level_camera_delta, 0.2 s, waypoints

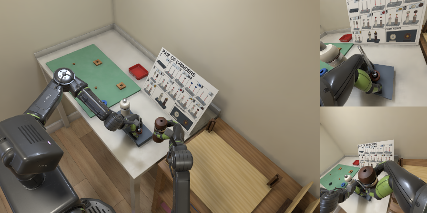R 68 833 556, -62 58 54, 65 -1 76, 41, tips 16 17 124, 24 73 125, 6 73 125, -10 43 56, -22 42 51. L -32 1062 698, 36 93 -9, -25 0 -97, 36, tips 15 -12 125, 15 -82 126, 6 -44 74, -10 -40 66, -21 -39 59. Base. Camera 1113, 6 78 63, 100 -7 0

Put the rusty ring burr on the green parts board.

R500500500500500500485t502532491i498485497m499484494r500499500l501499501 L499505500500500500501t500501500i500500500m500500500r500500500l500500499 B500500500
